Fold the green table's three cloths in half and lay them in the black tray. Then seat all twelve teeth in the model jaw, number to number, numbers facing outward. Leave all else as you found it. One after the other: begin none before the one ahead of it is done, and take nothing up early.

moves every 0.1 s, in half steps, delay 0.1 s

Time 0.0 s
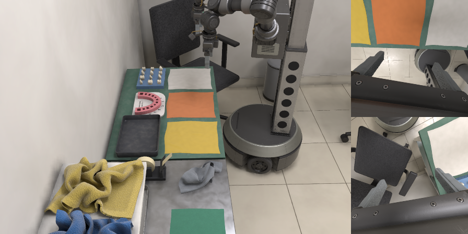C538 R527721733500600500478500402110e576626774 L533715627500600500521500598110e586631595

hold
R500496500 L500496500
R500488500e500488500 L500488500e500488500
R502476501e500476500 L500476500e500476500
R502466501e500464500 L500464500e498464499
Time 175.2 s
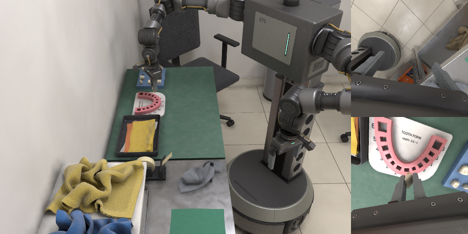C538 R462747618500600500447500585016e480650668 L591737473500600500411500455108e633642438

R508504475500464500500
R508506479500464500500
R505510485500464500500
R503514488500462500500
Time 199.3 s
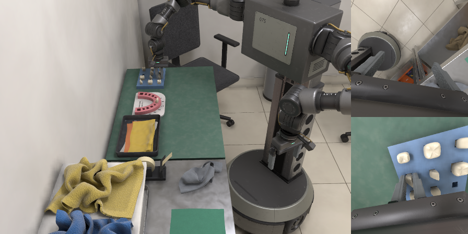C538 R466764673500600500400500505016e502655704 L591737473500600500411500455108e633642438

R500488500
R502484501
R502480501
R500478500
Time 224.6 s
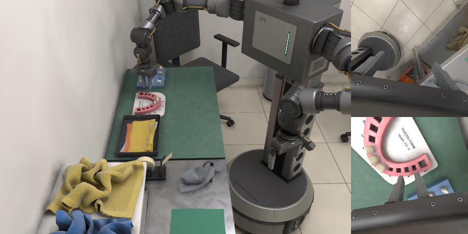C538 R449752637501600499407501537024e484652678 L591737473500600500411500455108e633642438

R466500595502478501500
R468500585501480503500
R474502568499480502500
R480504555500480500500
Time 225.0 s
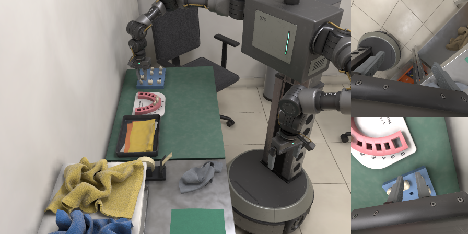C538 R442752656500600499402500522027e487652685 L591737473500600500411500455108e633642438

R485508535500480500500
R492512516502480501500
R497514505502484501500
R499510502500490500500
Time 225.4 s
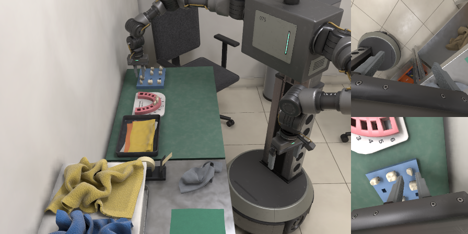C538 R439754662500600500400500507027e487653684 L591737473500600500411500455108e633642438

R502506501
hold
R500500500
hold
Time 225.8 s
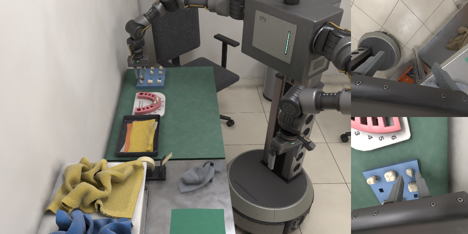C538 R439756663500600500400500504027e487653684 L591737473500600500411500455108e633642438

hold
R501508498
R501518498
R500522500
R500522500502500501500
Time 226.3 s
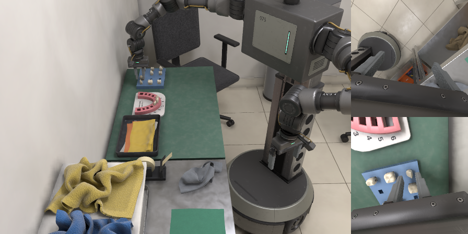C538 R439758662500600500400500504027e486655683 L591737473500600500411500455108e633642438

R501518498
R503516499
R500514500
R500512500
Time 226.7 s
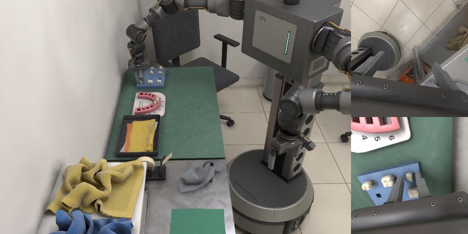C538 R440762662500600500400500504027e486657682 L591737473500600500411500455108e633642438

R500508500
R500506500
hold
hold
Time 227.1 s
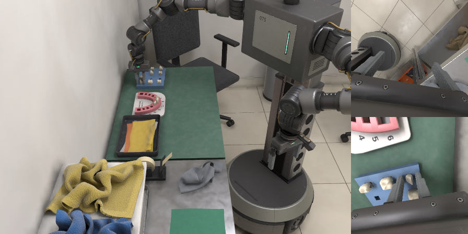C538 R439764662500600500400500504027e486658681 L591737473500600500411500455108e633642438

R500500500500500500491
hold
hold
hold
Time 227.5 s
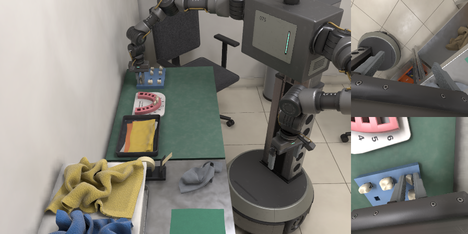C538 R439764662500600500400500504018e486658681 L591737473500600500411500455108e633642438

R500498500500500500482
hold
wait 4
R503498499
R503494499
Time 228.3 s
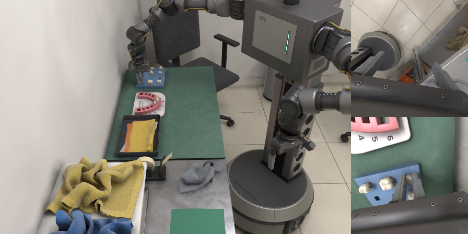C538 R439764662500600500400500504014e486658681 L591737473500600500411500455108e633642438

R500488500
R499484502
R500480500
R500478500
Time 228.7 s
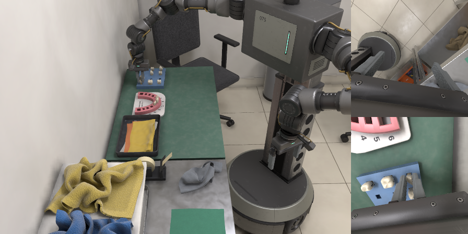C538 R440761662500600500400500504014e486656682 L591737473500600500411500455108e633642438

R501472498
R500468500
R500464500
R502464501
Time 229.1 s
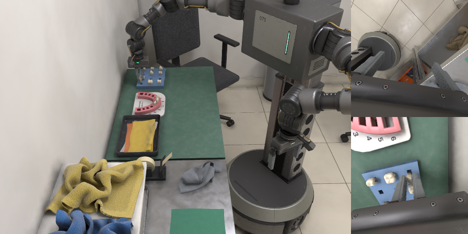C538 R439755662500600500400500504014e487653685 L591737473500600500411500455108e633642438

R501464498
R500468500
R500482500
R500494500
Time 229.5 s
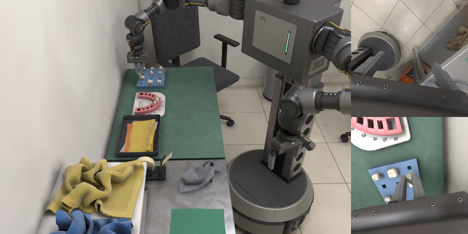C538 R440748662500600500400500504014e488650686 L591737473500600500411500455108e633642438

hold
hold
R501500498500514500500
R502500496500530500500
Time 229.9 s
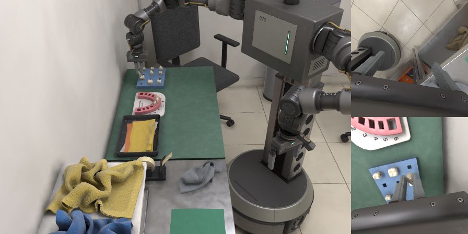C538 R440748662500600500400500508014e488650686 L591737473500600500411500455108e633642438

R505500494500538500500
R507500490500538500500
R509500486500538500500
R510500483500538500500
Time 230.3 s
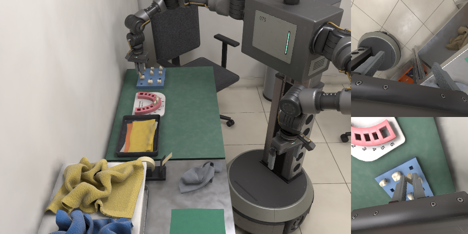C538 R441748660500600500406500535014e488651686 L591737473500600500411500455108e633642438

R510498478500538500500e499496497
R513498477500538500500e499494497
R515500474500536500500
R515500474500536500500
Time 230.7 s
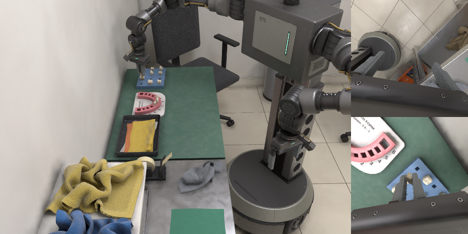C538 R444748655500600500420500560014e488651686 L591737473500600500411500455108e633642438

R516500472500538500500
R516500470500538500500
R519500469500538500500
R520500467500538500500
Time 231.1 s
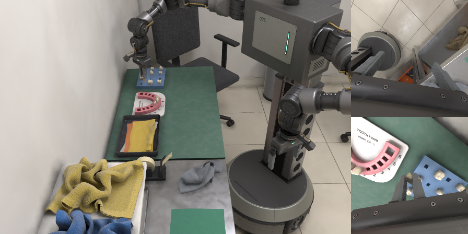C538 R447748649500600501439500579014e487652685 L591737473500600500411500455108e633642438

R518500467500538500500
R518500467500538500500
R519500465500538500500
R521500466500536500500
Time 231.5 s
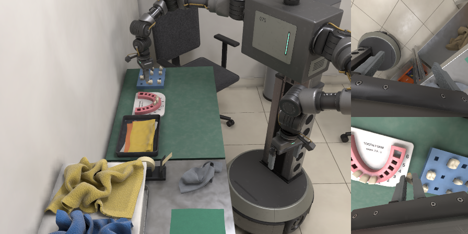C538 R451748642500600501464499593014e486653683 L591737473500600500411500455108e633642438

R520500467500536500500
R517500468500538500500
R518500467498538499500
R518500467498538499500
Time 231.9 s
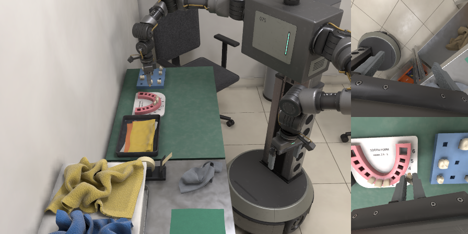C538 R455748635500600500490500600014e485654681 L591737473500600500411500455108e633642438

R516500470500538500500e493496486
R516498472500538500500
R515498474500538500500
R516500476500538500500
